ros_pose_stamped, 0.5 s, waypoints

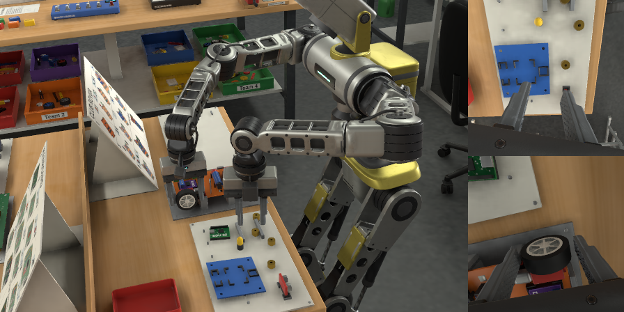R 522 50 51, 1 0 -100, 100 -9 1, 66. L 436 317 151, 0 0 -100, -94 34 0, 38. Base. Camera 768 1293 948, -25 -81 -53, -95 32 -5
right_pose: {position: {x: 0.5215, y: 0.0498, z: 0.0513}, orientation: {x: 0.737, y: 0.676, z: 0.002, w: 0.002}}
right_gripper: {position: 0.0664}
left_pose: {position: {x: 0.4361, y: 0.3168, z: 0.1505}, orientation: {x: 0.574, y: -0.819, z: 0.000, w: 0.000}}
left_gripper: {position: 0.0379}
base: {forward: 0.0000, left: 0.0000, turn_left: 0.000}

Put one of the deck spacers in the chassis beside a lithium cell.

right_pose: {position: {x: 0.5209, y: 0.0482, z: 0.0904}, orientation: {x: 0.738, y: 0.675, z: 0.001, w: 0.002}}
right_gripper: {position: 0.0656}
left_pose: {position: {x: 0.4362, y: 0.3169, z: 0.1506}, orientation: {x: 0.574, y: -0.819, z: 0.000, w: 0.000}}
base: {forward: 0.0000, left: 0.0001, turn_left: 0.000}
